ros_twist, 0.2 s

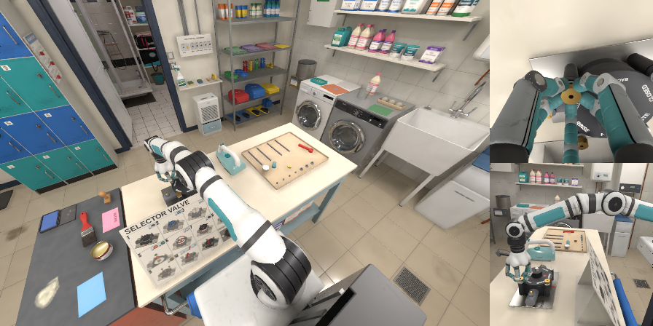R 780 146 102, 1 -1 -100, -89 -46 0, 21, tips 0 -19 145, 16 -6 145, 10 15 145, -12 15 145, -18 -6 145. Base. Head -33 44. Camera 11 143 856, 59 -39 -70, -55 -83 0

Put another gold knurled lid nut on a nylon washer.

twist: {linear: {x: 0.000, y: 0.000, z: 0.000}, angular: {x: 0.00, y: 0.00, z: -0.20}}
gripper: {position: 0.007}
thumb: {thumb_x: 0.000, thumb_y: 0.000, thumb_z: 0.000}
index: {index_x: 0.000, index_y: 0.000, index_z: 0.000}
middle: {middle_x: 0.000, middle_y: 0.000, middle_z: 0.000}
ring: {ring_x: 0.000, ring_y: 0.000, ring_z: 0.000}
little: {little_x: 0.000, little_y: 0.000, little_z: 0.000}
cmd_vel: {linear: {x: 0.000, y: 0.000}, angular: {z: 0.00}}
head: {pan: 0.00, tilt: 0.00}
